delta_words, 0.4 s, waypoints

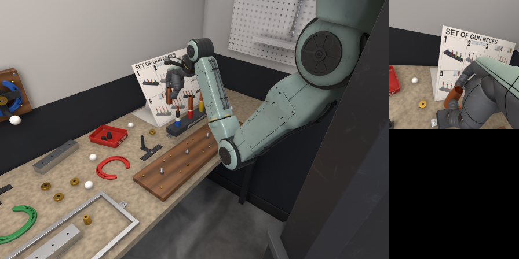R -80 449 871, -24 97 -7, -30 0 95, 8, tips 22 37 129, 24 74 132, 8 54 76, -14 51 68. Base. Camera 644, 3 57 82, 100 -5 0

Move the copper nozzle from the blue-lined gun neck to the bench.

R left 40 up 10 near 50 cw 25 close 8t504526485i506473482m500500500r500500501 B500500500
